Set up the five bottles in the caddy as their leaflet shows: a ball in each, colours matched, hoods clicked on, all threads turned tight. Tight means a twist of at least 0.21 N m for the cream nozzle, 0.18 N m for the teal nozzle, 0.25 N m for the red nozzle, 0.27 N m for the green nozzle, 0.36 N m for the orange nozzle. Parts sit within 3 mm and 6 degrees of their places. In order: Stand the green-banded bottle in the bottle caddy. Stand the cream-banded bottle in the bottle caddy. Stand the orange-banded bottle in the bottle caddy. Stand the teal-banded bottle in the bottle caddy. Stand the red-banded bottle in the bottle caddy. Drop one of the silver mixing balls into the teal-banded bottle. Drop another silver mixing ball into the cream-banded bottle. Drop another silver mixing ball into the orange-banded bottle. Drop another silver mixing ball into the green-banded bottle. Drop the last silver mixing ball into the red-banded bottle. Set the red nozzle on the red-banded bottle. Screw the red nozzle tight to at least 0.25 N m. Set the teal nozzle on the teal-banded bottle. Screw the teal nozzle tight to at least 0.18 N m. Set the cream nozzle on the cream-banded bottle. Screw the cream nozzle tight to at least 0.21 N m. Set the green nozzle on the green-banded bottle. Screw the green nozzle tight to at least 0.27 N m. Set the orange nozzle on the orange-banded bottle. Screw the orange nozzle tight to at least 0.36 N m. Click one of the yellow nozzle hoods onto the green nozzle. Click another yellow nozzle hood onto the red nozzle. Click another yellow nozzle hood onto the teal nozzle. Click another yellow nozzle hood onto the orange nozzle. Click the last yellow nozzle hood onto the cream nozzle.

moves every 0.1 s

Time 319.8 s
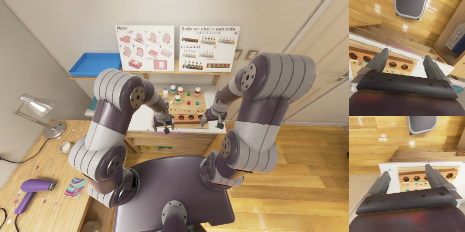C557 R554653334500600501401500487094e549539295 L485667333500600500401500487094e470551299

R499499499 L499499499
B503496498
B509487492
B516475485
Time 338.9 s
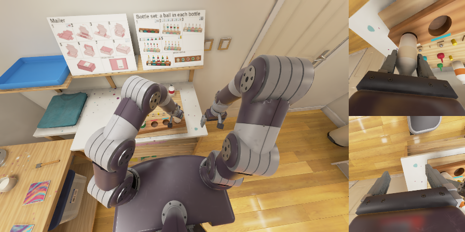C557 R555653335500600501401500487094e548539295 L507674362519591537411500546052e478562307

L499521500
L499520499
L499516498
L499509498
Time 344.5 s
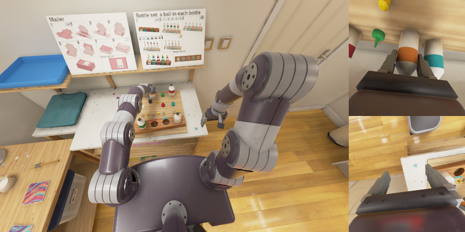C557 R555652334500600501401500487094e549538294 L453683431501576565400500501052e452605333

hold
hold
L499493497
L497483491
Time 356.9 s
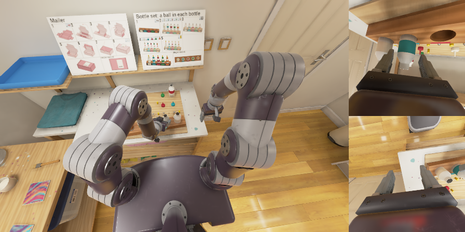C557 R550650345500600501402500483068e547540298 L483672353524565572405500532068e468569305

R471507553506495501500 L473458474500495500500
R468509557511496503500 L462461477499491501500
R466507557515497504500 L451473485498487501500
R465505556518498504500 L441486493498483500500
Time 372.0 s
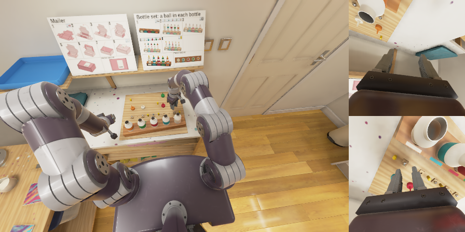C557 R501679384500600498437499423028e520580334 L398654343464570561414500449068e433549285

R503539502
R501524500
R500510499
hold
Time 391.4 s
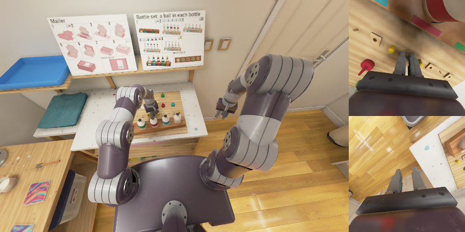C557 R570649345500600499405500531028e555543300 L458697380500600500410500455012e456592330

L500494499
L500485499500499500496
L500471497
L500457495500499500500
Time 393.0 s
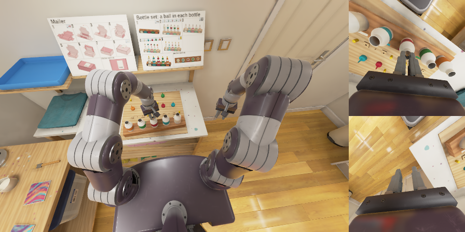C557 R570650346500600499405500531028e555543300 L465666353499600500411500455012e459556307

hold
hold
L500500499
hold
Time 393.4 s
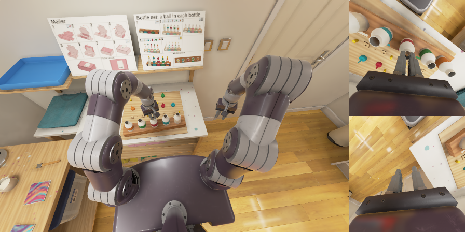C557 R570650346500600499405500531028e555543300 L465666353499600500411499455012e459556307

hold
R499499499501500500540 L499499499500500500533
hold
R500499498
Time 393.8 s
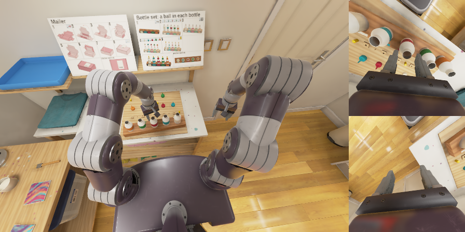C557 R570650346500600500405500531068e555543300 L465666353499600500411499455045e459556308

hold
R494499499500499500500 L500497504
R484500499500495500500 L501492514
R470505499502490499500 L502496530502504500500
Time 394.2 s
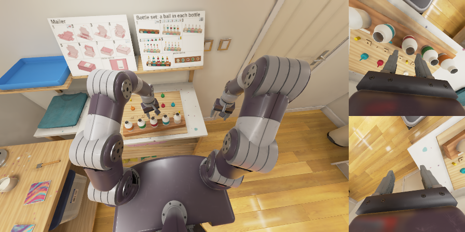C557 R565650346500600501403500525068e554543300 L465664358499600500410500456045e459557309

R455514499505485499500 L505508548504511501500
R446520501512481499500 L509519559509522502500
R445522503521480499500 L514526562516533503500
R446520502527482501500 L518529559517535502500
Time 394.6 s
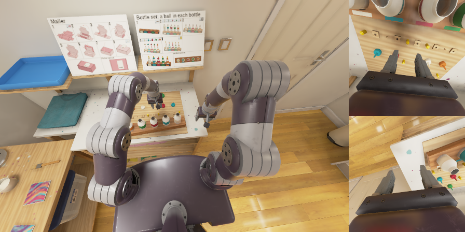C558 R543660347500597523400501498068e545544298 L470673383499599515400500492045e462570319

R447516501530484503500 L520530554514530501500
R447514502532485504500 L517528544509521500500
R444512501531486506500e469528514 L511523529505510499500
R443511498531486509500e465539518 L505516516e501517506
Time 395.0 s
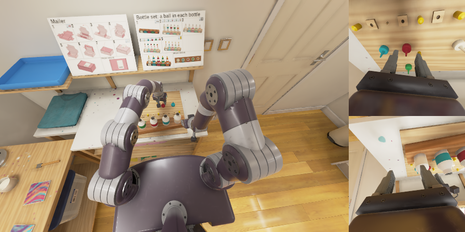C557 R520666348486577562403501478068e534551300 L476684400504597524401500517045e464588329

R442511497530485510500
R441512496526486510500 L501500500
R442514497520487509500
R453515501513490506500
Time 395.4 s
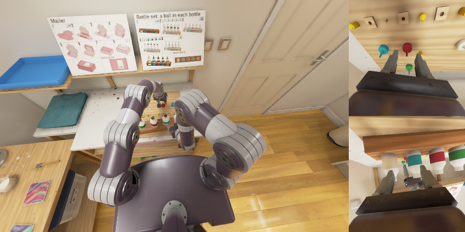C557 R495672348465550579409500460068e515573304 L477685401505597525401500517045e465589330

R470513506506494503500
R484508507 L500500499
hold
R499500500
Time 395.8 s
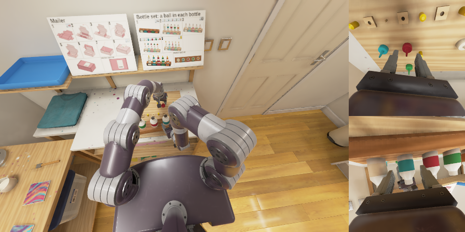C557 R489675350462547580410500457068e510580305 L477685401505597525401500517045e465589330

hold
hold
L500507501
L500517503
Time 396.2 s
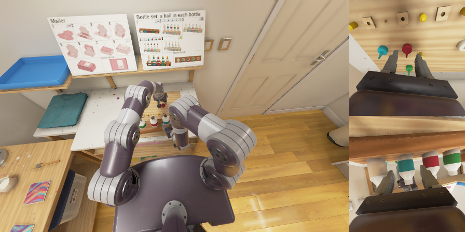C557 R489675350461547580410500456068e510580305 L477688401505597525401500517045e465591331

L501524505
L501527505
L501521503
L500512501
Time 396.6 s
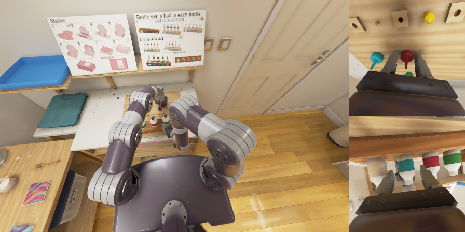C557 R489675350461547580410500456068e510580305 L477698403505597525401500517045e465602332

L500504500
hold
hold
L500499499500500500477
hold
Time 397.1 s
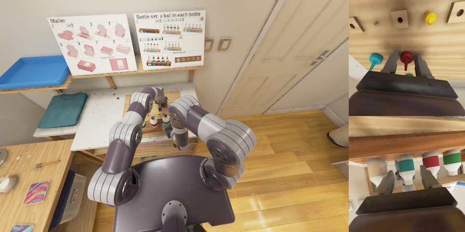C557 R489675350461547580410500456068e510580305 L477699403505597525401500517037e465603333

hold
hold
R500498499 L500497498
R500490499500501500500 L499488494
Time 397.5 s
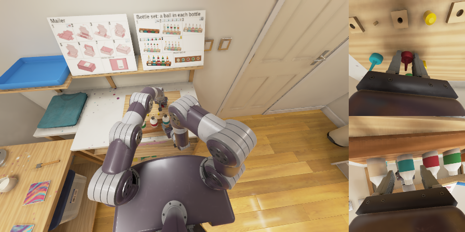C557 R489675350461547580410500456068e510580305 L477698403505597525401500517031e465603333

R497480498500503500500 L497478486
R488470494500506499500 L494467473499500501500
R478465490501506499500 L491459462497499501500
R469477488500502500500 L489454455495499501500
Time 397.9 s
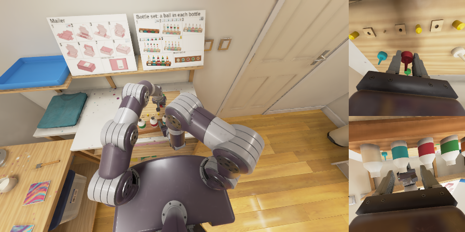C557 R484663348467547582407500463068e508568296 L474685393504597525401500516031e464583327

R466497490500497500500 L488456452493499501500
R470519495500495500500 L488460451492499502500
R476534499500495500500 L487464448492500502500
R484531500500496500500 L487472445493500501500
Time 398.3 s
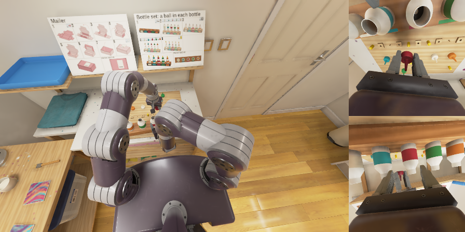C557 R471670346463547580409500458068e500575294 L470668372502599517401500516031e461561314

R491520500 L488479445494499501500
R497509499 L491489457
L495497472
L498501486
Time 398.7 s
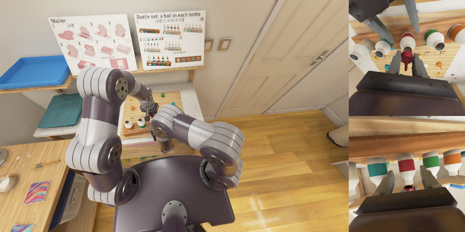C557 R469675347462547580410500456068e497580296 L466662354501599512401500515031e459551304

L499500496499500500500
hold
hold
hold
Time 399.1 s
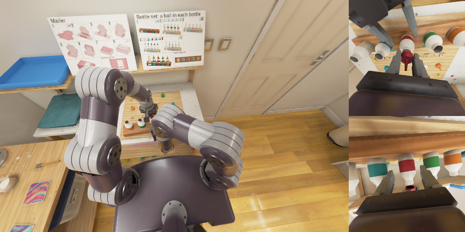C557 R469675346462547579410500456068e497580296 L465663353502599511401500515031e458551303

hold
L501499499
hold
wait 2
R497503504 L501503500494500501500
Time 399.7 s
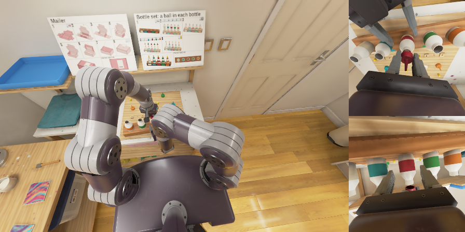C557 R469675346462547579410500456068e497580296 L465663353502599511401500515031e458551303

R495507510 L501506501488500502500
R493510516 L501506502491500501500
R491511518 L501505501
R492509514 L500502496
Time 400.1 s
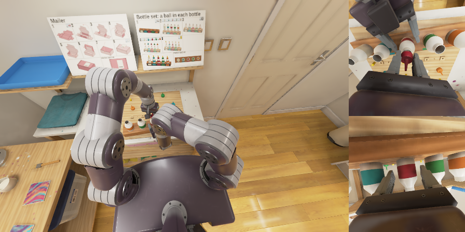C557 R465680353462547579410500456068e496585300 L465665353500600500401500515031e459555308

R495506509 L500500493501500500500
R498502504 L500500495507500499500
L500502498514500498500
L501503499517500498500
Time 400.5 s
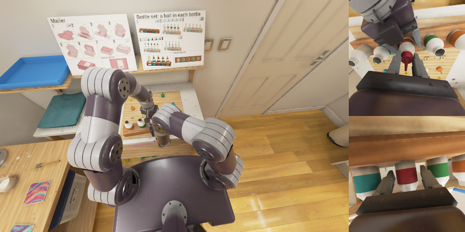C557 R464681356462547579410500456068e496587302 L465666352502599510401500515031e459553305

L501502500516500498500
L501500500510500498500
hold
hold
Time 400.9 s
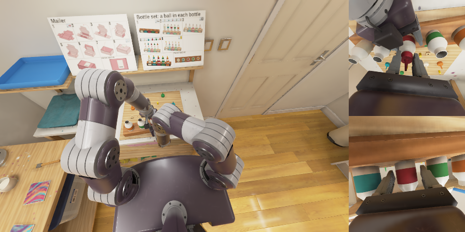C557 R464681356461547579410500456068e496587302 L465667353504597526401500515031e458552303

hold
R501499499500500501472 L500499499500500501514
hold
hold
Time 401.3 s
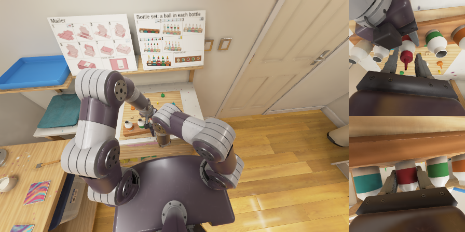C557 R464681356461547579410499456049e496587302 L465667353503597525401500515045e458552303

hold
L501500499499500500500
L501500499492500501500
L501500499485497502500
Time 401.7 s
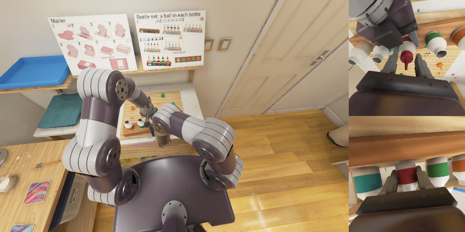C557 R464681356461547579410500456049e496587303 L465667353502598517401500514045e459552304

L501501500483483501500
L501501500486468500500
L501500499492457499500
L501499499497451499500
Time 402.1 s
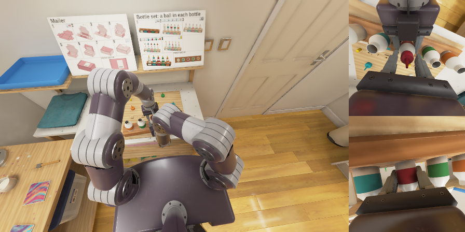C557 R464681356461547579410499456049e496587302 L465668353499600500407500463045e460556309

L500500498499449499500
L500499499500449499500
L501499499500449500500
L501499499500448500500
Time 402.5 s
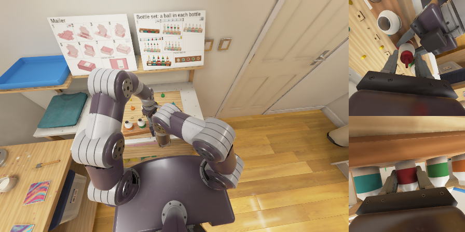C557 R464681356461547579410499456049e496587302 L465668353500600499461499408045e460556309

L501500499500448500500
L500499499500448500500
L500499499500448500500
L501499499501449500500
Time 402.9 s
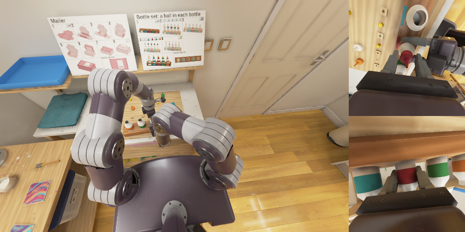C557 R464681356461547579410499456049e496587302 L465668353500600499539499408045e459557309

L501499499501449500500
L501499499500450500500
L501499499500459500500
L501499499500470500500
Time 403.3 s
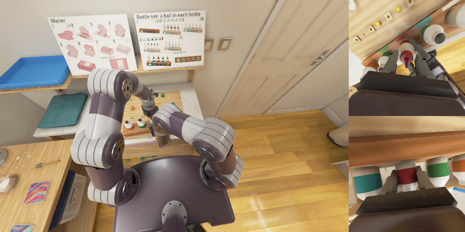C557 R464681356461547579410499456049e496587302 L466668353500600500588500452045e459556309

L500499499500483500500
hold
hold
hold
L501499499500500500477
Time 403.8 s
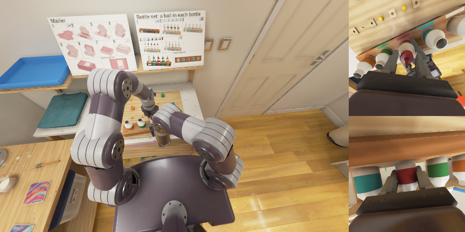C557 R464681356461547579410499456049e496587302 L465668353500600500592500461045e459556309

hold
hold
hold
L501500499500514500500
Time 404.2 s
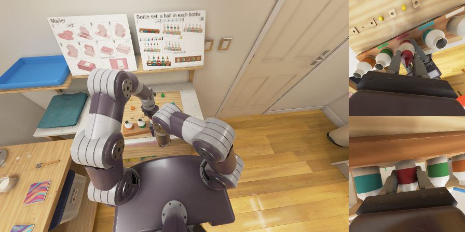C557 R464681356461547579410499456049e496587302 L465668353500600500592500461032e459556309

L501500499500537500500
L501500499500553500500
L501500499501557500500
L501500499501558500500
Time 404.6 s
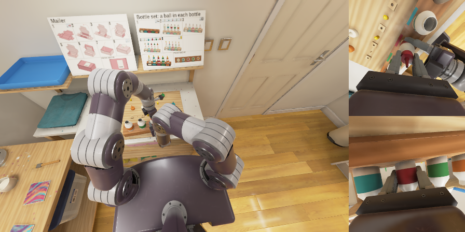C557 R464681356461547580410499456049e496587302 L465668353500600500545500411032e459557309

L501500499500558500500
L501500499500557500500
L501500499500557500500
L501500499500558500500
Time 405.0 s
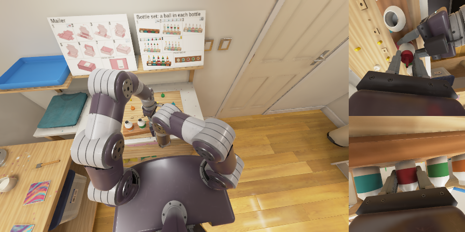C557 R464681356461546580410500456049e496587302 L465668353500600499460499409032e460557309

L501500499501558500500
L501500499501558500500
L501500499500558500500
L501500499500558500500
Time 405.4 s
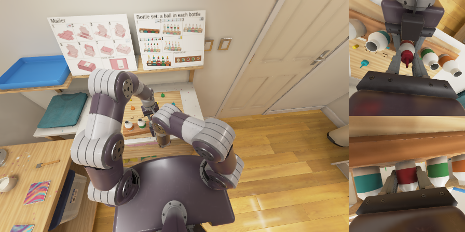C557 R464681356461546580410500456049e496587302 L465668353499600500403499474032e460557309

L501500499500557500500
L501500499500558500500
L500500499500558499500
L500500499500558499500
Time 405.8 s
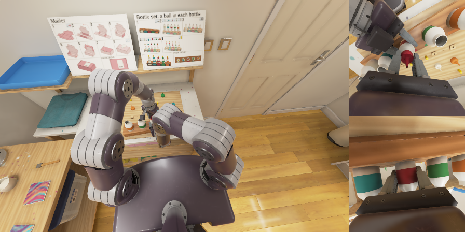C557 R464681356461547579410500456049e496587302 L465668353500600500419500558032e459557309

L501500499500557500500
L501500499500558500500
L501500499500558500500
L500500499500558500500
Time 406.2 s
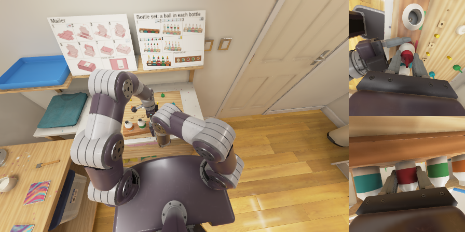C557 R464681356461547579410500456049e496587302 L465668353500600500494500600032e459557309

L500500499500557500500
L500500499500558500500
L501500499500559500500
L501500499500558500500
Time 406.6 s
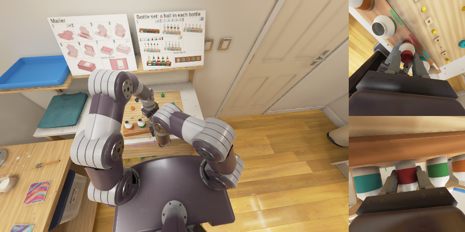C557 R464681356461547579410500456049e496587302 L465668353500600500573500568032e459557309

L501500499500558500500
L501500499500544500500
L501499499500521500500
hold
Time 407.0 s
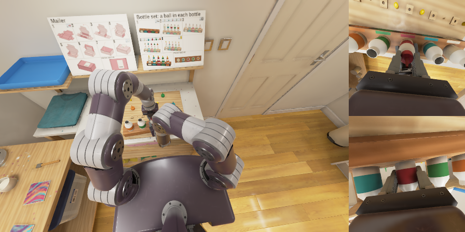C557 R464681356461547579410499456049e496587302 L465668353500600500599500512032e459557309

hold
L500499499500500500510
L500499499500500500509
hold
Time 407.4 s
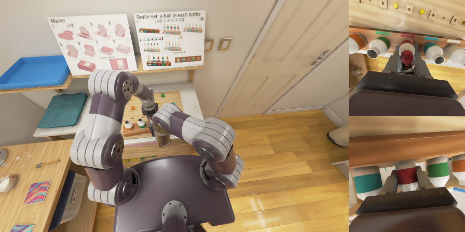C557 R464681356461547579410499456049e496587302 L465668353500600500599500512041e459557309

hold
L501500499500496500500
L501500499500476500500
L501499499501454499500
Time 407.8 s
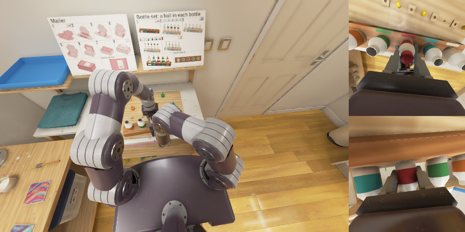C557 R464681356461547579410499456049e496587302 L465669353500600499596500527041e459557309

L501499499501443500500
L500499499500442500500
L500499499500442500500
L501499499500443499500
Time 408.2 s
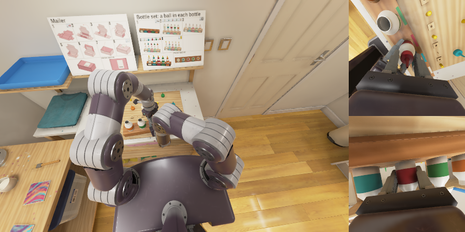C557 R464681356461547579410499456049e496587302 L465668353500600500541500591041e459557309

L501499499500442499500
L500499499499442500500
L500499499499442500500
L501499499500443500500
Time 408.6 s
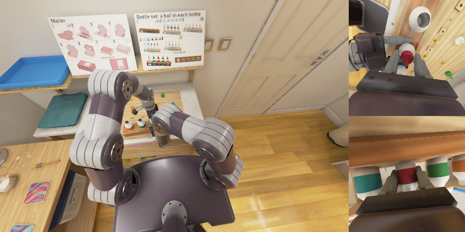C557 R464681356461547579410499456049e496587302 L465668353500600500455500590041e459557309

L501499499500442500500
L501499499500442500500
L501499499500441500500
L500499499500443499500
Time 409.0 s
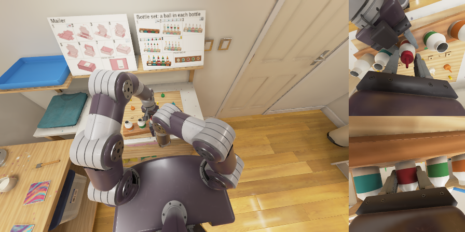C557 R464681356461547579410499456049e496587302 L465668353499600500402499521041e460557309

L500499499500443499500
L501499499500442500500
L501499499500442500500
L501500499500442500500
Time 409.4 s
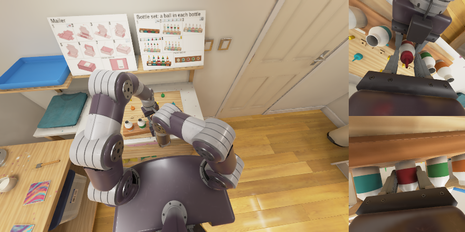C557 R464681356461547579410499456049e496587302 L465668353500600500421500439041e460557309

L500499500500442500500
L500499500500442499500
L501499499501442499500
L501499499500443500500
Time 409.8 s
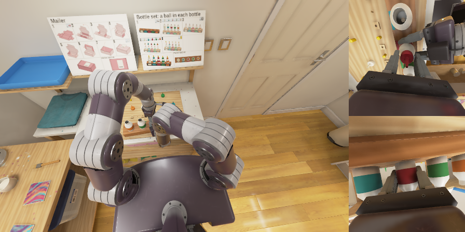C557 R464681356461547579410499456049e496587302 L465668353500600500499500400041e459557309

L501499499500443500500
L501499499500443500500
L501499499500442500500
L500499499500446500500
